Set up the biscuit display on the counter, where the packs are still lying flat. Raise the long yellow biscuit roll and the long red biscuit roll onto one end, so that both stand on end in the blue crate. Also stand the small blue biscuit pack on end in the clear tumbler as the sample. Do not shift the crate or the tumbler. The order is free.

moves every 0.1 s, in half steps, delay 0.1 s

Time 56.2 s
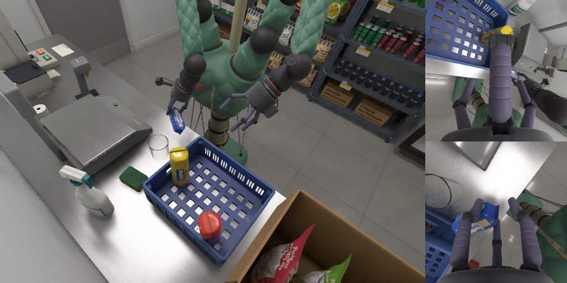C552 R474671424461592504459479589052e482561490 L527630371435572477429431486102e587541458

R488456472519470532500
R486460471517468531500
R486458471516468532500
R488460472516468532500
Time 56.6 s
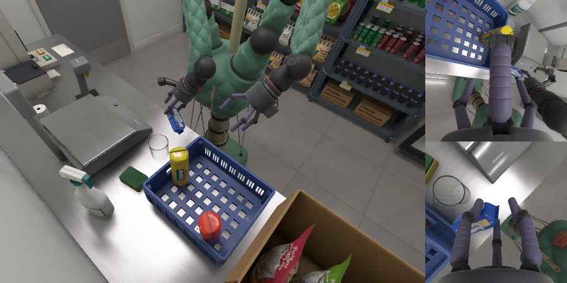C552 R472664419445583505449461577052e487561485 L527630371435572477429431486102e587541459

R488460472516470532500
R488464472516470532500
R489466471516468532500
R489470471517468531500
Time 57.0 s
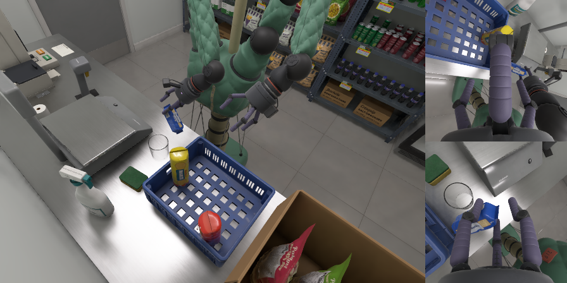C552 R470658414430571501445444562052e491563482 L527630372435572477429431486102e587541459

R489474471517468531500
R489478471517468531500
R489480471516468532500
R489480471516470532500
